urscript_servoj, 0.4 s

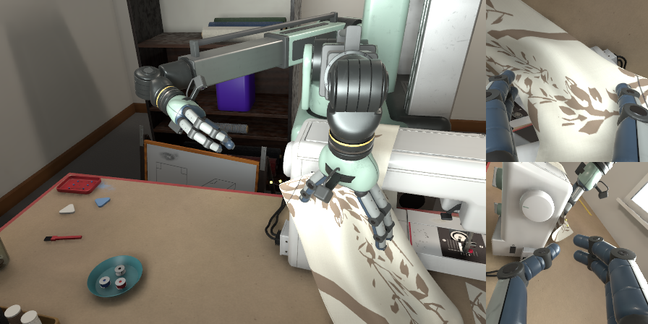R joints -53 90 270 72 -97 -35, 261 497 258, -83 46 -31, 27 82 50, 17, tips 0 -18 146, 12 16 147, -12 16 147. L joints 92 101 74 -2 -114 58, 26 603 194, -2 -22 -98, 87 -48 9, 126, tips 0 75 146, 12 -74 147, -12 -74 147. Torso joints 589. Camera 60 1095 573, 23 -84 -50, -97 -24 -4
servoj([-0.9278, 1.5647, 0.270, 1.2512, -1.6964, -0.6031]) # right
rq_move(221) # right
set_thumb([0.000, -0.018, 0.146]) # right
set_index([0.012, 0.016, 0.147]) # right
set_middle([-0.012, 0.016, 0.147]) # right
servoj([1.6085, 1.7622, 0.074, -0.0329, -1.9823, 1.0137]) # left
rq_move(0) # left
set_thumb([0.000, 0.075, 0.146]) # left
set_index([0.012, -0.074, 0.147]) # left
set_middle([-0.012, -0.074, 0.147]) # left
set_torso([0.589])

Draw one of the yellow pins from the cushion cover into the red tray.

rq_move(220) # right
servoj([1.5757, 1.7624, 0.071, -0.0237, -1.9846, 1.0395]) # left
set_thumb([0.000, 0.078, 0.145]) # left
